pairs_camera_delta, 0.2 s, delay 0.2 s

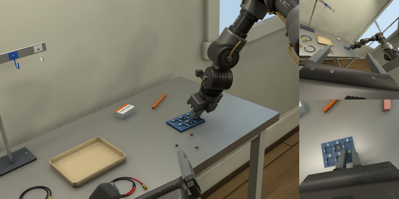R 165 53 1332, -24 58 78, 82 -31 48, 17. L -3 117 571, -5 -38 92, 88 -45 -14, 110. Camera 684, -7 -89 -45

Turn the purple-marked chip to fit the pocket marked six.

R: position x=+0 y=+2 z=+1 rotation rx=-1.8 ry=+0.7 rz=-1.0 | L: position x=+0 y=+0 z=+0
